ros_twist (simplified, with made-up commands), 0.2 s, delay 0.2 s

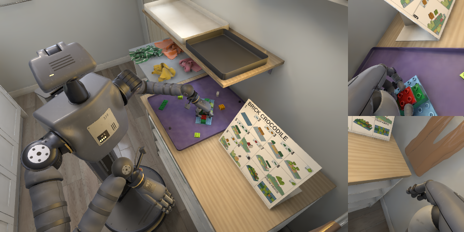R 419 -75 172, 0 0 -100, 99 15 0, 96, tips 15 -12 123, 21 106 124, 4 106 125, -13 107 122, -28 104 102. L 337 501 30, 0 0 -100, -95 -31 0, 16, tips 17 -25 107, 18 -67 107, 6 -45 62, -10 -43 55, -22 -42 51. Base. Camera 676 -265 976, -40 54 -74, 85 53 -7

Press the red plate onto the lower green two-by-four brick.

right_twist: {linear: {x: 0.000, y: 0.000, z: 0.000}, angular: {x: 0.00, y: 0.00, z: 0.00}}
right_gripper: {position: 0.096}
right_thumb: {thumb_x: 0.000, thumb_y: 0.000, thumb_z: 0.000}
right_index: {index_x: 0.000, index_y: 0.000, index_z: 0.000}
right_middle: {middle_x: 0.000, middle_y: 0.000, middle_z: 0.000}
right_ring: {ring_x: 0.000, ring_y: 0.000, ring_z: 0.000}
right_little: {little_x: 0.000, little_y: 0.000, little_z: 0.000}
left_twist: {linear: {x: 0.005, y: 0.005, z: -0.010}, angular: {x: 0.00, y: 0.00, z: 0.00}}
left_gripper: {position: 0.001}
left_thumb: {thumb_x: 0.000, thumb_y: 0.000, thumb_z: 0.000}
left_index: {index_x: 0.000, index_y: 0.000, index_z: 0.000}
left_middle: {middle_x: 0.000, middle_y: 0.000, middle_z: 0.000}
left_ring: {ring_x: 0.000, ring_y: 0.000, ring_z: 0.000}
left_little: {little_x: 0.000, little_y: 0.000, little_z: 0.000}
cmd_vel: {linear: {x: 0.000, y: 0.000}, angular: {z: 0.00}}
